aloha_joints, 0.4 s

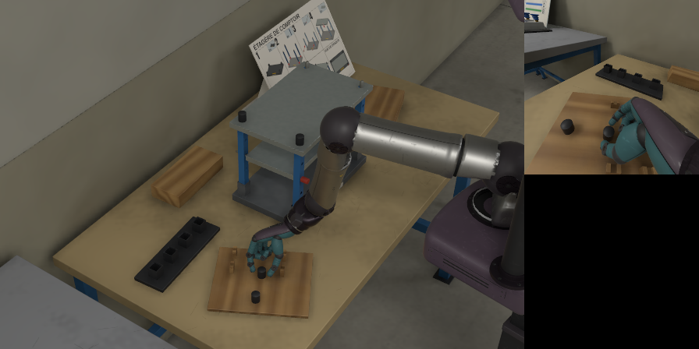R joints -29 84 -21 85 131 52 -105, 541 240 31, -20 46 -87, 92 40 0, 18, tips 15 24 124, 15 70 125, 6 44 74, -10 40 66, -21 39 59. Torso joints 831. Base. Camera -488 1313 1564, 53 -56 -63, -72 -69 0
[-0.504, 1.465, -0.375, 1.489, 2.282, 0.902, -1.830, 0.19, 0.015, 0.024, 0.124, 0.015, 0.070, 0.125, 0.006, 0.044, 0.074, -0.010, 0.040, 0.066, -0.021, 0.039, 0.059, 0.831, 0.000, 0.000, 0.000]

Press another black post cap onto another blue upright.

[-0.504, 1.465, -0.375, 1.489, 2.281, 0.902, -1.830, 0.11, 0.015, 0.028, 0.124, 0.015, 0.064, 0.125, 0.006, 0.043, 0.073, -0.010, 0.040, 0.065, -0.022, 0.039, 0.059, 0.831, 0.000, 0.000, 0.000]
